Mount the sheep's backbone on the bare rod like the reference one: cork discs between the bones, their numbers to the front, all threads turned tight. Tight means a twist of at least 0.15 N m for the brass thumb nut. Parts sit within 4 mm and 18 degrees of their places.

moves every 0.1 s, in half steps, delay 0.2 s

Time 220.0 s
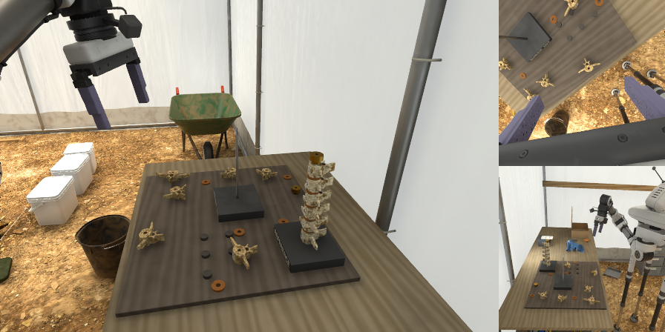C527 R443544387514599508473511404110e404538314

hold
R500496500
R500484500e500484500
R500468500e500466500
R500454500e500454500
R500446500e500450502
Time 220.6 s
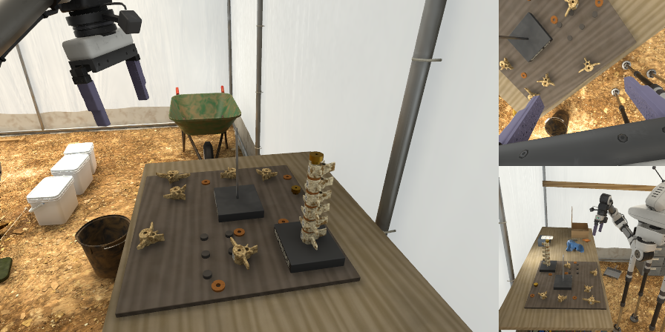C527 R443541387514599508473511404110e404537315

R500448500e500452502
R500456500e500458500
R500460500e500460500
R500460500e500460500
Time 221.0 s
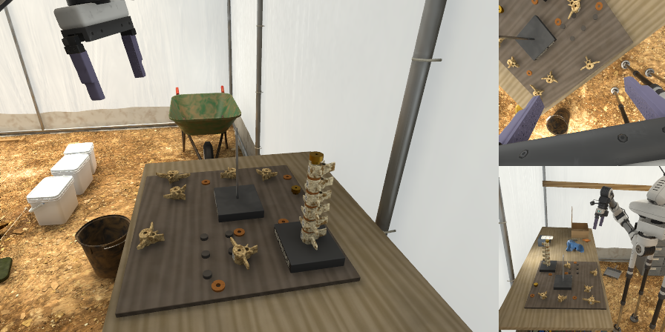C527 R443530387514599508473511404110e404527315

R500460500e500460500
R500462500e500462498
R500472500e501468496
Re499482496
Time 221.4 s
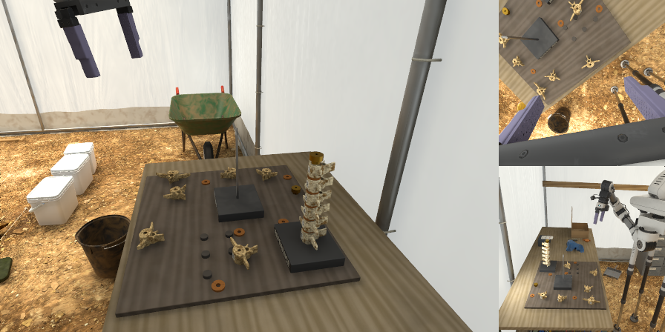C527 R443521387514599508473511404110e404516315

hold
hold
hold
hold
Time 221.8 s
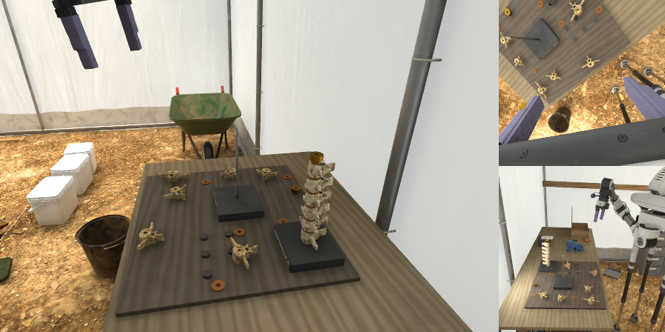C527 R443520387514599508473511404110e404514314

B499499500
B494494500
B485485500
B476477500
B472473500
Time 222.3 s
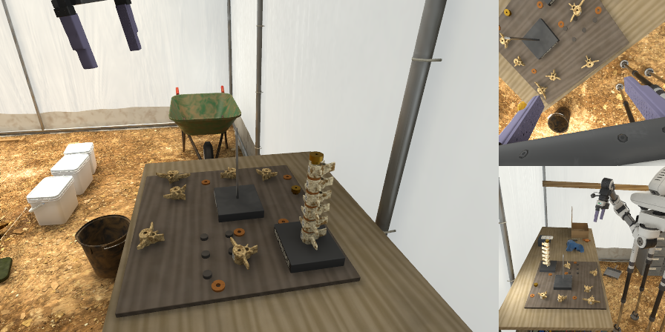C527 R443519385514599507473511404110e404514313

B475476500
B484484500
hold
hold
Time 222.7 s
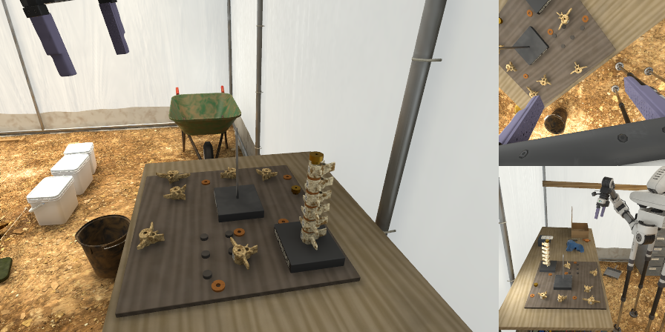C527 R443519369514599508473512405110e404514299

hold
hold
hold
hold
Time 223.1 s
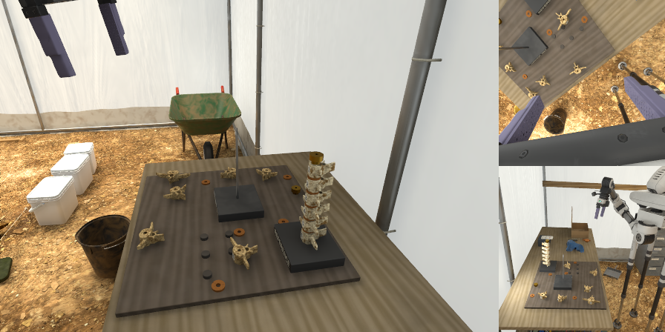C527 R443519369514599508473511404110e404514297

hold
R498516518500500500460e492488500
R498532536500500500460e485478501
R497552557499500498460e502482511
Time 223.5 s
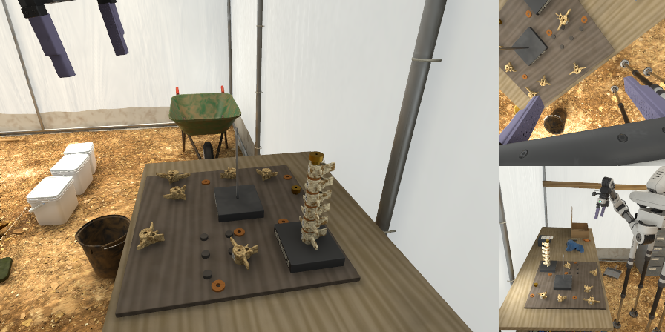C527 R443521370514599508473511404110e403513297

R496564571499498498500
R496570577497496495500
R496572577497494493473
R494572577496494491500e551506537
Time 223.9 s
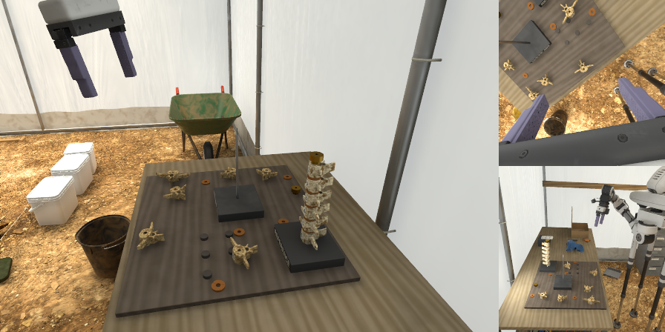C527 R442531382515599507474510404089e405510299

R494572579496494491500e557506546
R496572579496494491500e554498552
R496572577496494491500e552496557
R494572577496494491500e559506565
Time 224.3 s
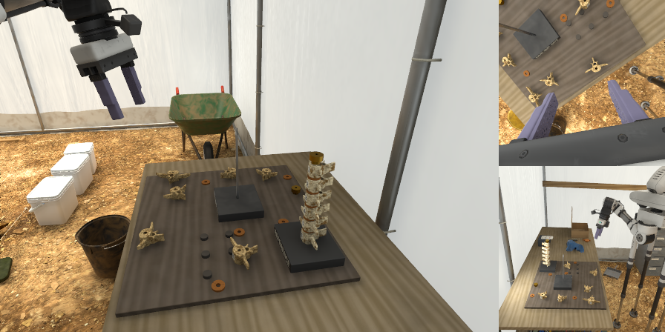C527 R441547399521598504478508403069e415510307

R494574577496494491500e569526574
R494574577496494491500e569536582
R492574576496494491500e558524585
R492572576496494489500e547512589
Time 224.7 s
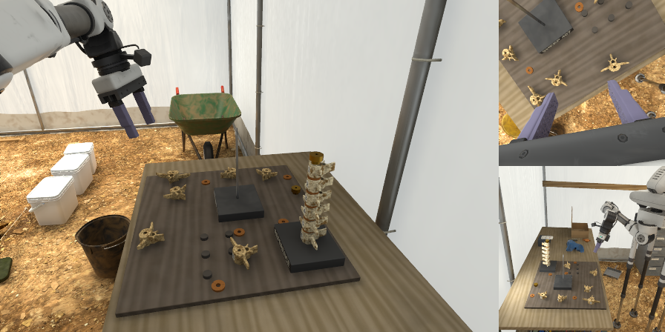C527 R439565417528596501484506402069e432514326

R494572577496494489500
R494572577496494491500
R494572577496494491500
R496572577498494491500
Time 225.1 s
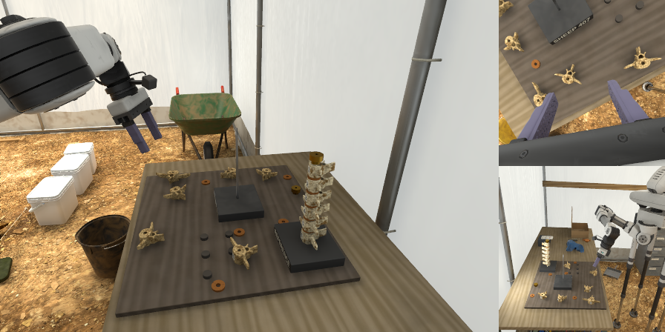C527 R438579431535594499488503401069e439516341

R496574577498494491500
R496574577498494489500
R497572575498496489500
R495568573498496491500
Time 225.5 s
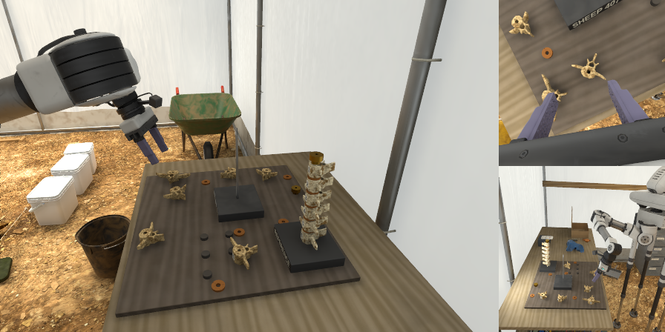C527 R437597450542591498493501400069e445522369

R495564567497496493500
R494550552
R496532534
R498514516
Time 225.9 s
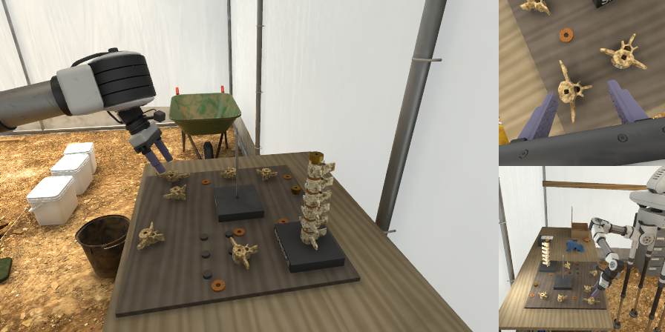C527 R436610463547588497495500400069e445528384

R499504506
hold
hold
R505502497
R512506494
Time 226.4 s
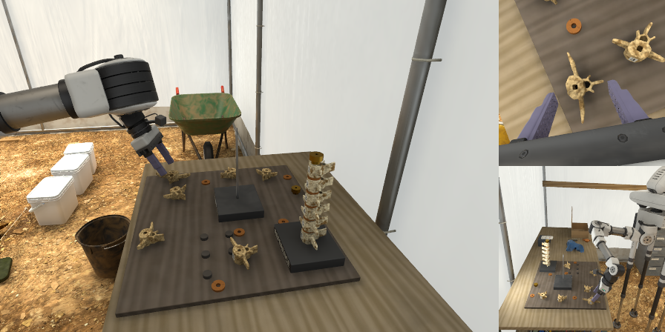C527 R435613466547588498495500400069e445532389

R514516493
R514526493
R509532496
R504528499
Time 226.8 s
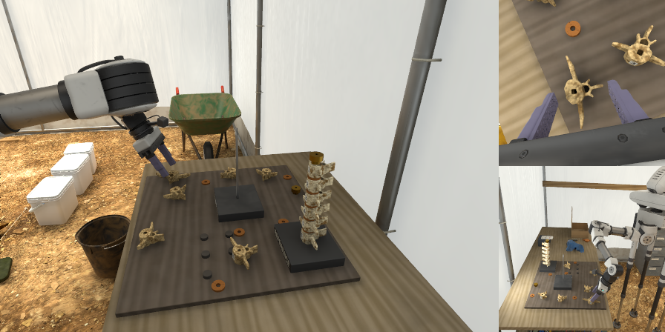C527 R437614465547588498495500400069e445532388

R500520500
R500514500
hold
R500502500
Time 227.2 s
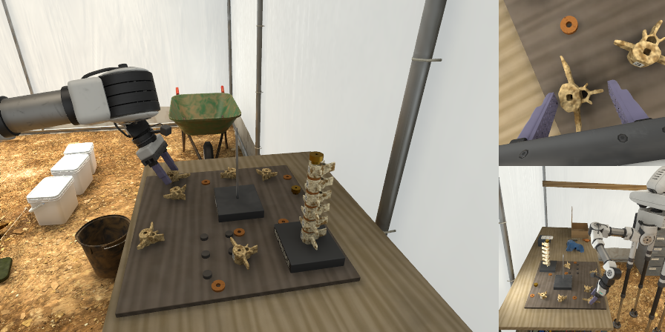C527 R438620465547588498495500400069e446536388

hold
hold
R500500500500500500460
R500500500500500500460
R500500500500500500460
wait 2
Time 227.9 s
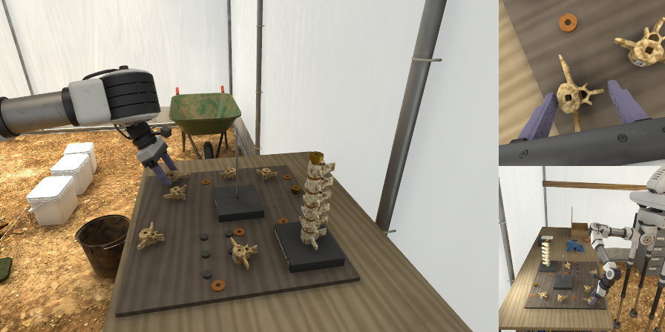C527 R438621465547588498495500400069e446536388

R500500500500500500460
R500500500500500500490
R500500500500500500490
R500500500500500500490
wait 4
R502476500500496500500
R505452497500492500500
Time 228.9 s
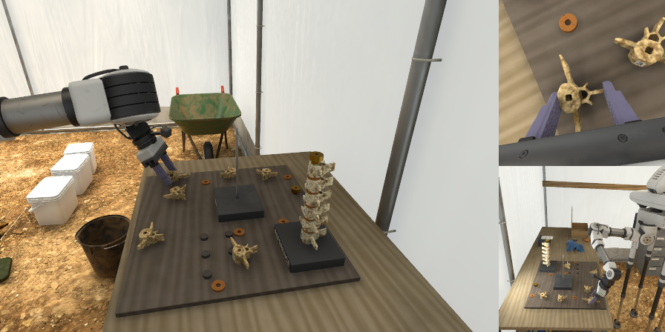C527 R438621465547588498495500400056e446536388

R514440493500480500500
R523438489500468500500
R530444485500462498500
R532450485500460498500
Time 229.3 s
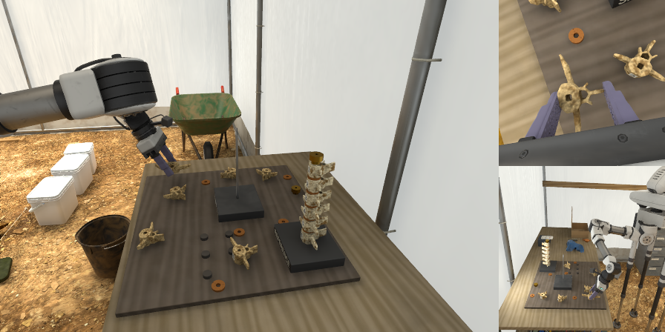C527 R440611464547588503506500400056e446531384

R532454485500460500500
R533456483498462500500
R535456483500462500500
R537456484500462500500
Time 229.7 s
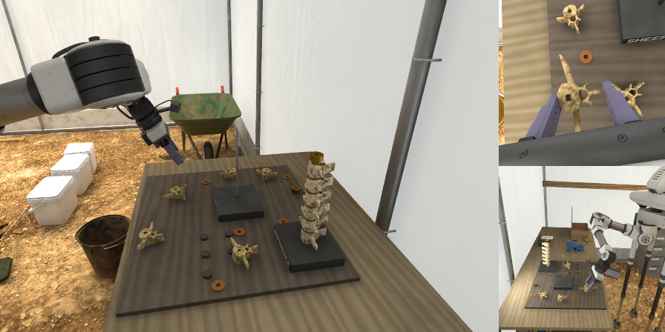C527 R447600460544588516535500406056e446523369

R537458484500460500500
R537460484500460500500
R538460486500462500500
R540460487500462498500
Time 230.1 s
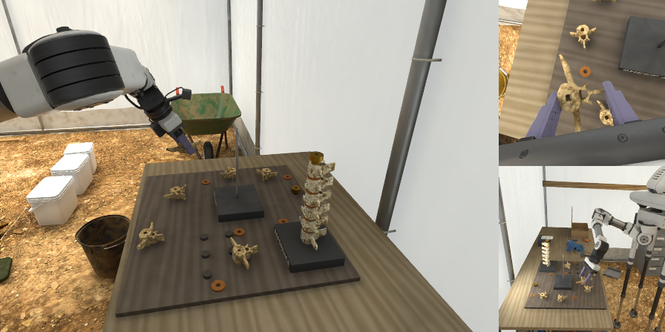C527 R455591457537588528560500420056e443519354

R539462484500460498500
R537462482500460500500
R536462480500460500500
R536460480500460500500
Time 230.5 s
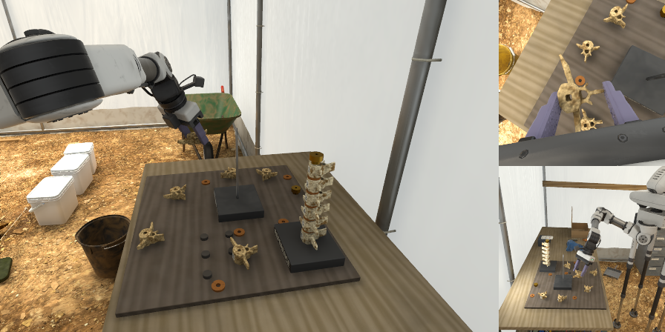C527 R463583454528588538580500440056e441519343

R536460480498460500500
R534462477498462500500
R533464475500462500500
R534464471500460500500
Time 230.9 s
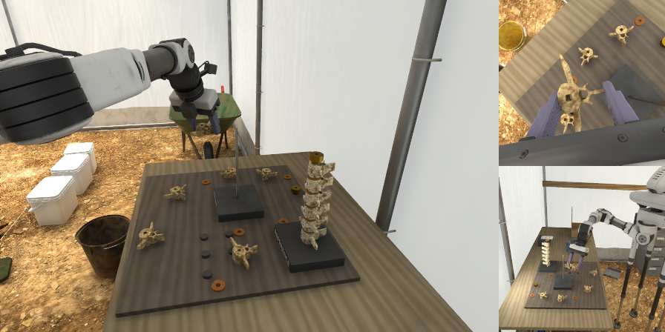C527 R472573449514588544595500469056e440524335

R534466469500460498500
R534468469500460498500
R532470467498462500500
R531472464498466500500
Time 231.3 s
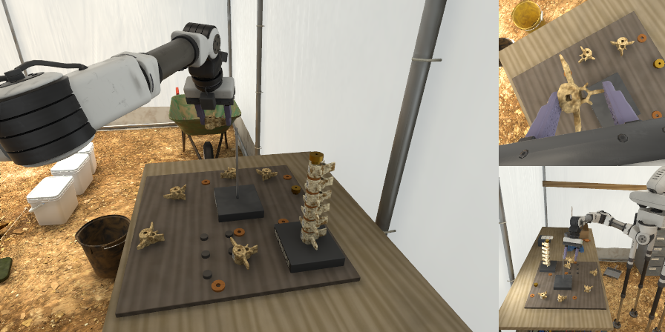C527 R479566443501588547600500498056e440530333

R526476467500476500500
R523484472500484500500
R514492485
hold
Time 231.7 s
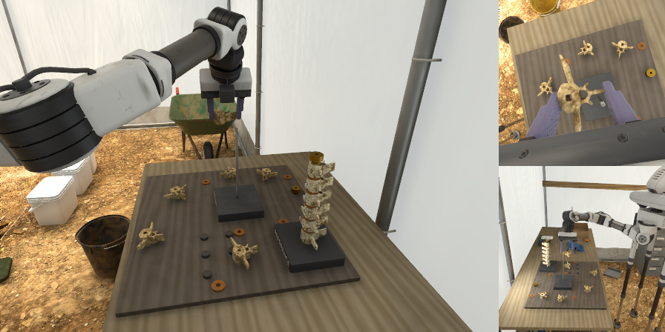C527 R484561436492588546599500516056e441531335

R500500500
hold
hold
R511500498
R521502497
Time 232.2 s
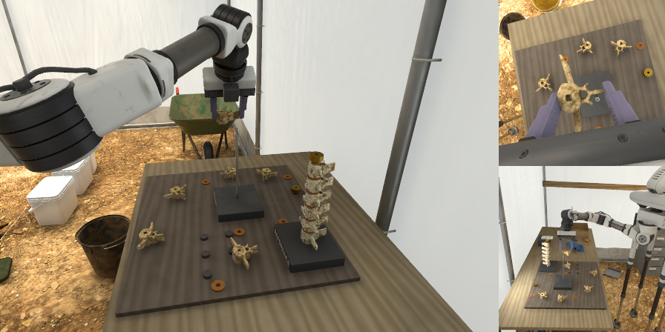C527 R485560435491588546598500518056e441531335

R530504495
R532504493
R529504492
R522506495
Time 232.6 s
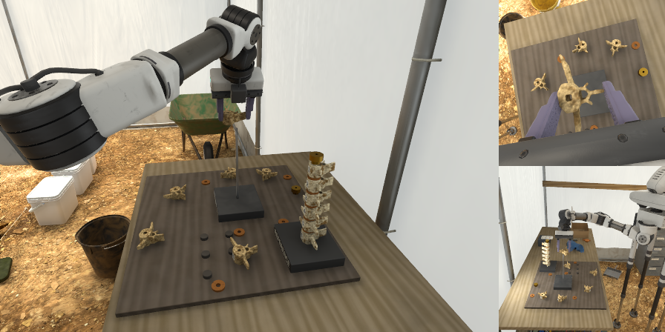C527 R491561434491588546598500518056e442531337

R513508497
R504510499
R500512500
R500516500
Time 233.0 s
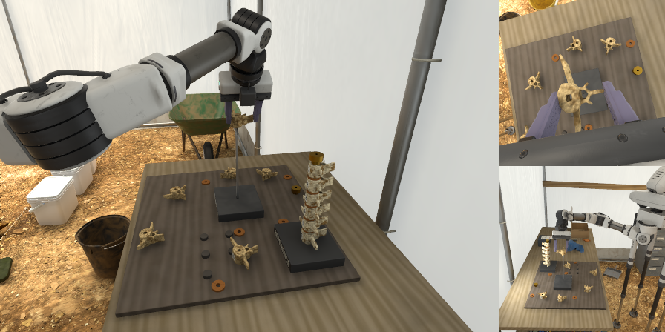C527 R494562433491588546598500518056e443532338

R500520500
R500524500
R500528500
R500534500
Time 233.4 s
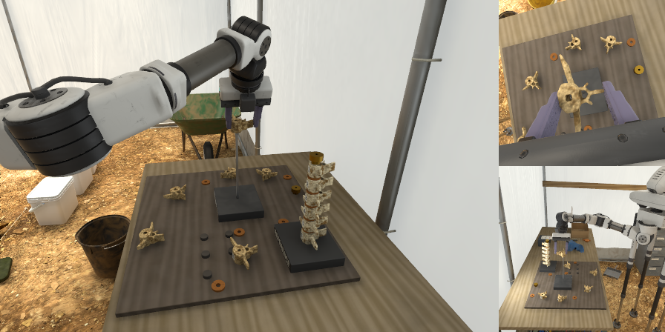C527 R494567433492588546598500518056e443535338

R500548500
R500564500
R500572500
R500572500
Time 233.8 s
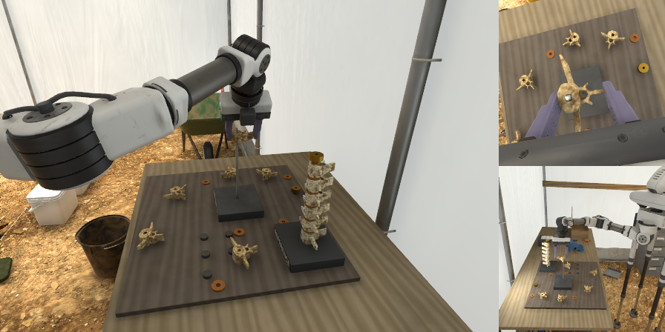C527 R494575433491588546598500518056e443538337

R500574498
R500574500
R500572500
R500572500
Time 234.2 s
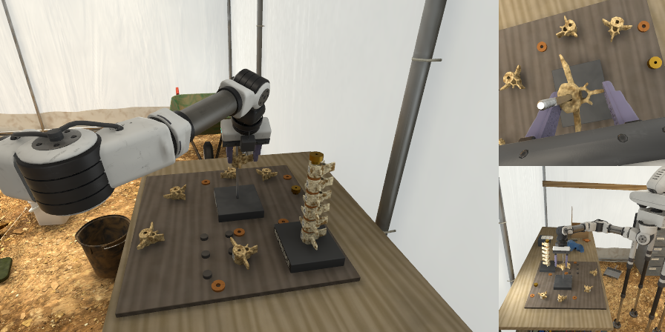C527 R494593433491588546598500518056e443548335

R500572500
R500570500
R500556500
R500540500
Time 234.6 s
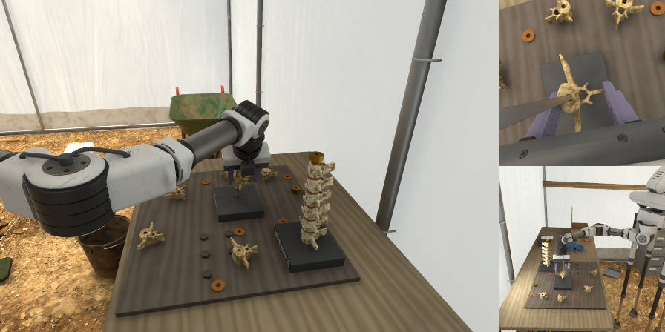C527 R494606433491588546598500518056e442554335

R500524500
R500516500
hold
hold
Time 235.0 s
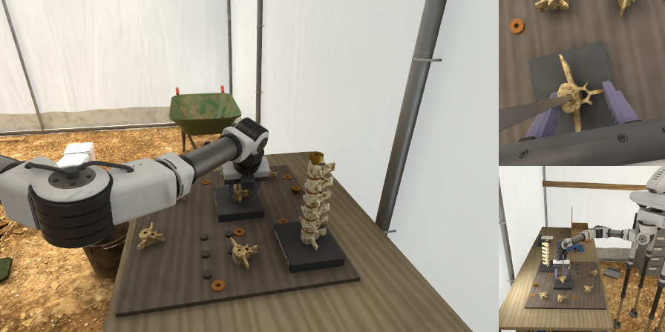C527 R494615433491588546598500518056e442559335

R500500500500500500511
hold
hold
hold
hold
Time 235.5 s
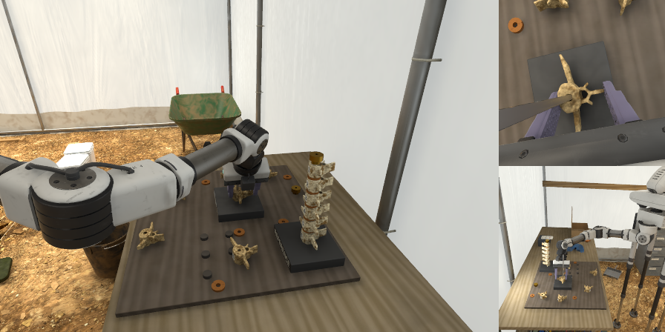C527 R494615433491588546598500518067e442559335

hold
R503486486
R505466468500502500472
R501444451502508500500
R491432442504514501500
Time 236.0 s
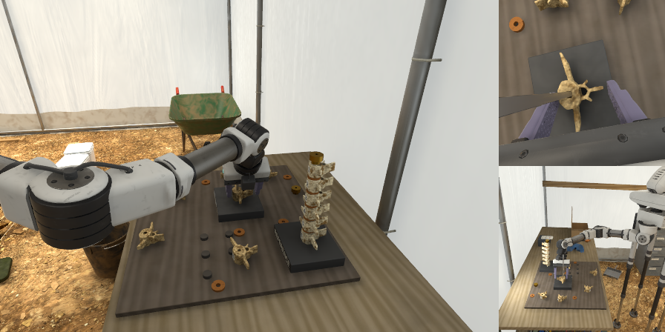C527 R495612430492588546598500518067e441558333

R472438452508520500500
R449456474510524500500
R426476499512530501500
R415492521512534501500
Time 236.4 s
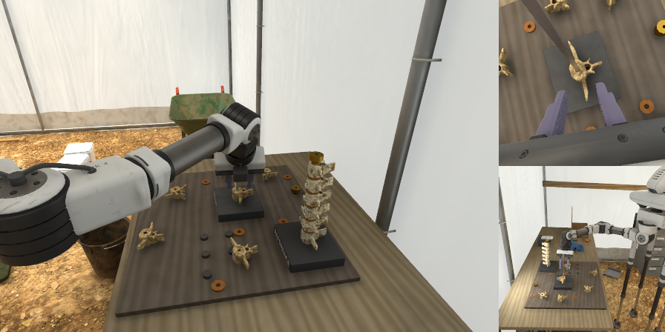C527 R491600421497586550600500506039e437554323

R418510544513534499500
R428522561513534499500
R441530575513534497500e509516512
R454532584513534497500
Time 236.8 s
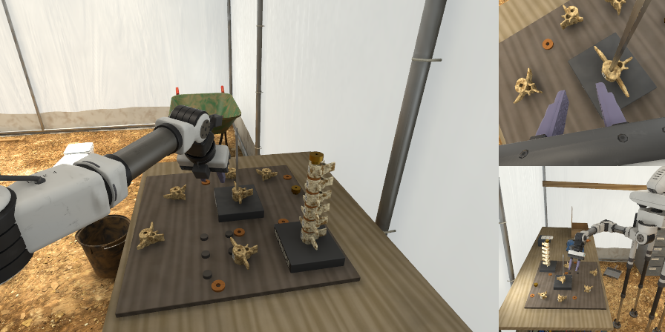C527 R474600427511582557598499482039e429552311

R470532592515536497500
R486530595514534495500
R497530594511528496500
R501530584507522496500
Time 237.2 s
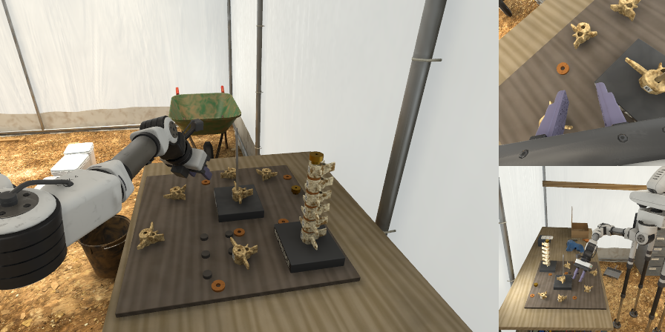C527 R465607448530575559589500455039e436561323

R502526562505514497500
R499520539
R500512518
hold
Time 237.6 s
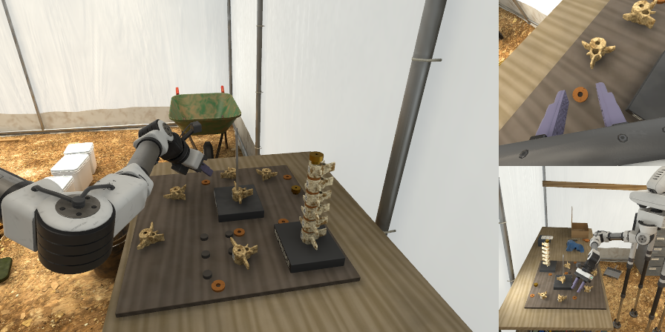C527 R464613461538572559584500446039e440569335

hold
hold
R500504500
R501512504
R502522509
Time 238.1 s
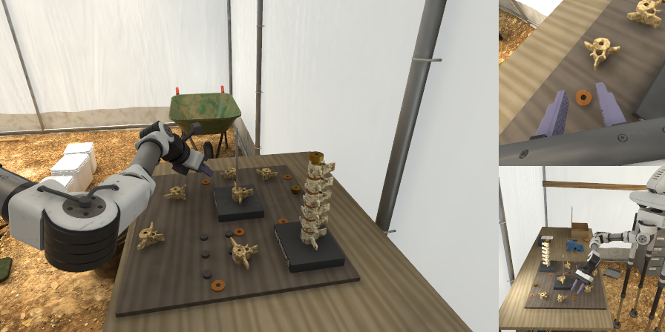C527 R464614463538572559584500446039e440571337

R504528509
R504530509
R501528506
R499520504
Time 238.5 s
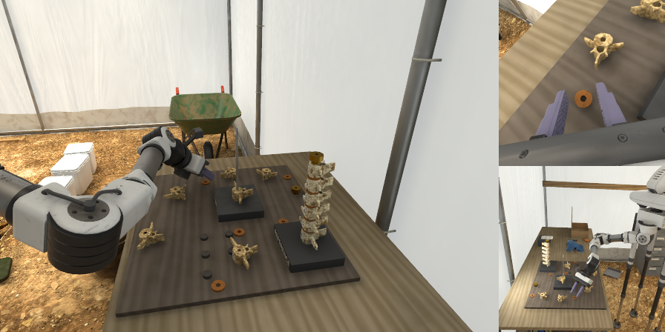C527 R465619465538572558584500446039e440574339

R500512500
R500506500
hold
hold
